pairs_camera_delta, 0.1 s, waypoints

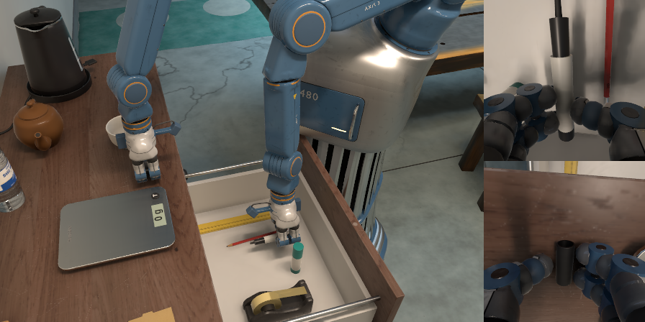R -219 13 980, 1 74 67, 28 64 -72, 21, tips 0 -23 115, 15 20 117, -15 21 117. L 104 186 1088, 5 84 54, -27 -51 82, 9, tips 0 16 107, 15 -16 109, -15 -16 109. Camera 919, -1 -74 -67

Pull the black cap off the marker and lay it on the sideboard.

R: position x=+0 y=+0 z=+0 grip=+9 thumb thumb_x=+0 thumb_y=-4 thumb_z=+0 index index_x=+0 index_y=+6 index_z=+1 middle middle_x=+0 middle_y=+6 middle_z=+1 | L: position x=+0 y=+0 z=+0 grip=-9 thumb thumb_x=+0 thumb_y=-10 thumb_z=-7 index index_x=-1 index_y=+11 index_z=-9 middle middle_x=+0 middle_y=+11 middle_z=-9
